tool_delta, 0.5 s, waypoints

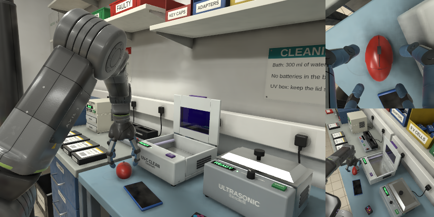R -142 324 763, 2 100 8, 83 2 -55, 93, tips 0 -55 147, 54 0 147, 0 54 147, -54 0 147. Camera 385, 0 17 99, 100 -2 0

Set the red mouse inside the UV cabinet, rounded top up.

R501498541500500500499t500501500i501500500m500501500r502500500
